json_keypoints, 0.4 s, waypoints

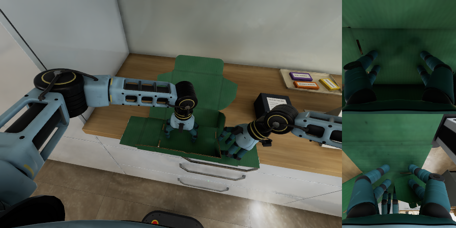R 407 -143 32, 0 42 -91, -100 0 1, 36, tips 19 -26 131, 19 26 131, -19 28 131, -19 -26 131. L 440 26 16, 0 0 -100, -1 -100 0, 87, tips 18 51 131, 19 -52 131, -19 -52 131, -19 51 131. Base. Head 10 53. Camera 123 11 564, 60 11 -80, 17 -98 0
{"right": {"points": [407.5, -193.6, 140.6, 435.1, -143.0, 31.7, 378.8, -142.8, 32.0], "thumb": [18.6, -26.4, 131.4], "index": [18.6, 26.2, 130.9], "middle": [-18.6, 28.2, 131.3], "ring": [-18.6, -26.1, 131.1]}, "left": {"points": [440.6, 26.5, 136.2, 439.8, -27.2, 16.3, 440.9, 79.4, 16.0], "thumb": [18.3, 51.3, 131.1], "index": [18.6, -51.5, 130.9], "middle": [-18.6, -51.6, 131.0], "ring": [-18.6, 50.9, 131.4]}, "base": [0.0, 0.0, 0.000], "head": [0.176, 0.920]}

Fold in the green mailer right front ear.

{"right": {"points": [403.0, -147.9, 134.6, 417.1, -97.6, 22.9, 360.9, -97.0, 30.5], "thumb": [18.6, -26.5, 131.4], "index": [18.6, 26.4, 131.0], "middle": [-18.6, 24.7, 131.2], "ring": [-18.6, -26.7, 130.8]}, "left": {"points": [440.7, 27.2, 126.7, 440.1, -25.0, 6.7, 441.1, 79.4, 6.7], "thumb": [18.3, 51.1, 131.4], "index": [18.6, -49.9, 131.2], "middle": [-18.6, -51.6, 132.0], "ring": [-18.6, 53.1, 131.9]}}
